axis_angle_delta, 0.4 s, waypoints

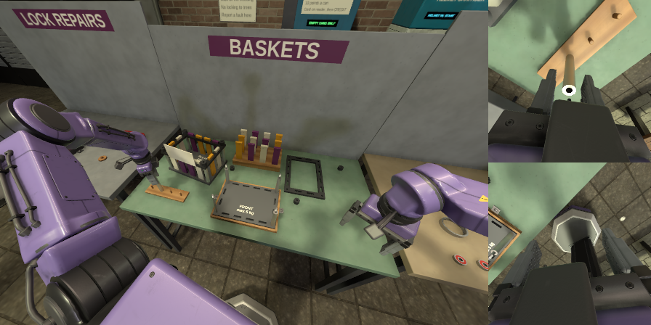R 425 -177 1054, 0 0 -100, -36 -93 0, 94. L 373 630 909, 0 0 -100, -71 -71 0, 40. Base. Camera 123 37 1505, 63 31 -71, 45 -90 0

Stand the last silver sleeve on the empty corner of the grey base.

right position: 0.0 -0.1 0.0; rotation: -0.25 -0.17 0.95 0.1
left position: 0.0 -0.1 0.0; rotation: -0.97 -0.07 -0.25 0.5; gripper: 0.0
